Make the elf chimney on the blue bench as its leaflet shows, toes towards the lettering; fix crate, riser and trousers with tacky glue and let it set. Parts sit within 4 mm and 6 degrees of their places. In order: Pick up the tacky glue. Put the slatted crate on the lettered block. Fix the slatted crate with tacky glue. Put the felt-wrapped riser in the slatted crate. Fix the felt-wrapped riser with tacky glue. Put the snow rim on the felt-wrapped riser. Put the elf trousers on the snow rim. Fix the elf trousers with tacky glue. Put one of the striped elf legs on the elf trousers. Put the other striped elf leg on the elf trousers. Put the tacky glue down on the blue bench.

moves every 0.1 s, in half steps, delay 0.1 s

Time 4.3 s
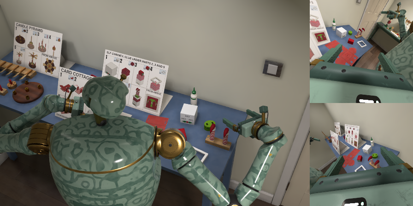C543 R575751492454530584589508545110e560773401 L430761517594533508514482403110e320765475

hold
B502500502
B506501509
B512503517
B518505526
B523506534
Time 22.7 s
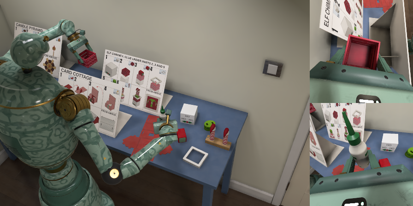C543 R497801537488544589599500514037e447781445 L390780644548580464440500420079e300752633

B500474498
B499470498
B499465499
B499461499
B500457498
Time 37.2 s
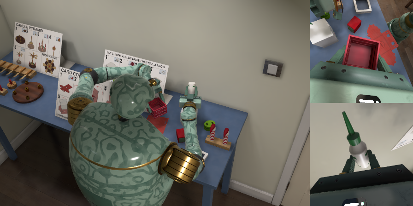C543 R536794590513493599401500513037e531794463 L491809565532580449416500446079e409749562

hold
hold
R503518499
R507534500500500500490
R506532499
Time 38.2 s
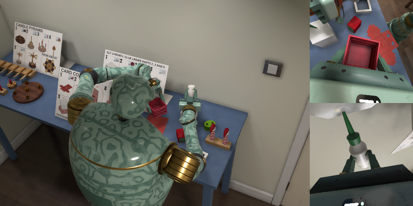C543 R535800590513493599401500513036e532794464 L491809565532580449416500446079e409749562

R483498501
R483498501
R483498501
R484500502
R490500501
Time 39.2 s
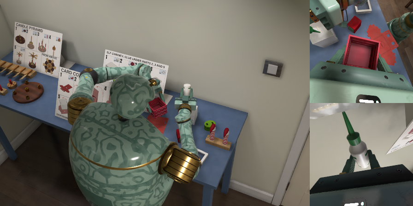C543 R530798591513493599401500513037e527794464 L491809565532580449416500446079e409749562

R501478498e504502498 Le501492503
R501490498e504500498
hold
hold
R511478498 L519484507500486500500
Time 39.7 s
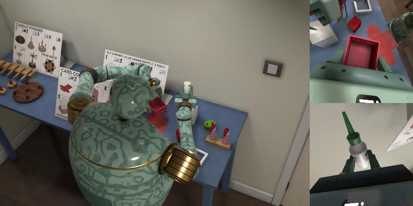C543 R530794591513493599401500513037e526795464 L491809564532580449416500446079e409748563

R528456494502500501500 L541470517500472500500
R549442491 L554468520502466501500
R565442487 L555478521503466499500
R574440488 L559492524501464498500
R574442488 L559504526501464498500
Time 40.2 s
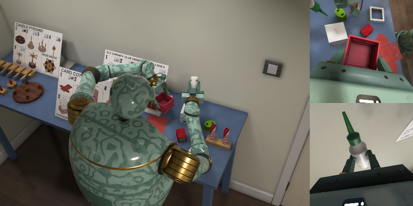C543 R539785589513493599401500513037e538792463 L501804568542580457429500430079e412747563

R569446490 L561512527501464498500
R561452490501498498500e570462491 L561514527501466498500
R549468491e553470491 L559512526501466498500
R539484492 L555512526503466499500
R520492494 L546510520503472499500
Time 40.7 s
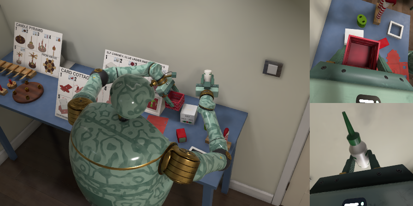C543 R556773586512493599401500512037e557783460 L518807576554580474457500410079e421751563

R507496497 L535506516500478500500
L518502509500488500500
L505500503
hold
hold
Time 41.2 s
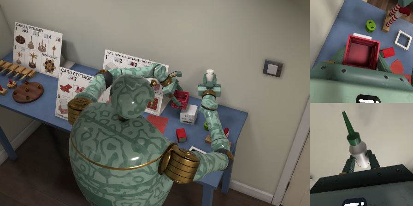C543 R558772586512493599401500512037e559783460 L525808579557580481469500405079e427752562

hold
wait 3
L525506490
L551514483
L561518480
L549516484
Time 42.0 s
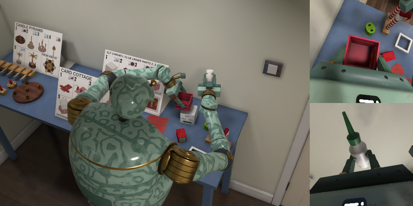C543 R558772586512493599401500512037e559783460 L531810577557580481469499405079e432753561

L528518490
L510520495
L501518498
L500516500
hold
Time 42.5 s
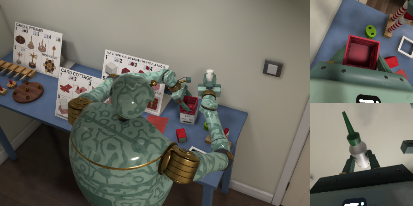C543 R558772586512493599401500512037e559783460 L537815575557580481469500405079e440756558

hold
L498498499
hold
L498500499500498500517
hold
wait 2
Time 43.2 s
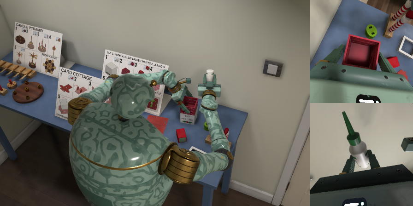C543 R558772586512493599401500512037e559783460 L537817575557580481470499405096e440757557

L501498498
hold
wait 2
L489472502
L480444506
L474426507
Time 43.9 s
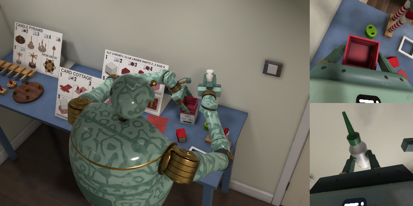C543 R558772586512493599401500512037e559783460 L536815575557580481470500405096e439756558

L473428504500502500500
L472434492502510501500
L472442477502518501500
L469452459503528502500
L468462446502534504479
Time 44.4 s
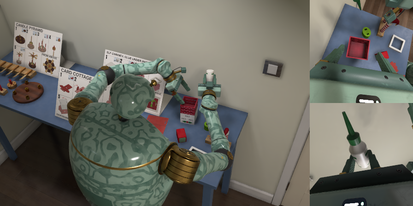C543 R558772586512493599401500512037e559783460 L529797574556580479464501407096e430746563

L468470439504538505500
L469474442504540505500
L474484445504540505500
L478494450504540505500
L483510456503540507500
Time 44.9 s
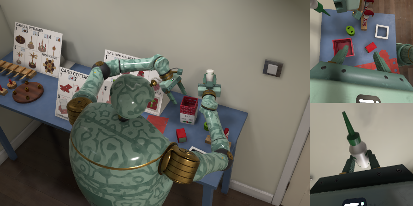C543 R558772586512493599401500512037e559783460 L521790561544583467436503423075e425740564

L489522462503538507500
L495536468504538505500
L497548472504538505500
L502558478504538505500
L505566482504538505500
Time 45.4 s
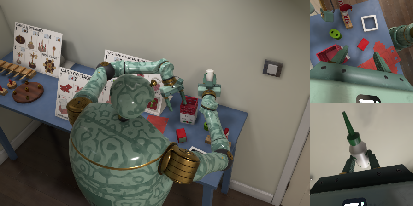C543 R558772586512493599401500512037e559783460 L518797551527586457414502450075e432741563

L506568483505538503500
L505564484505536503500
L503552488505530503500
L502540489503522502500
L502522494503512502500
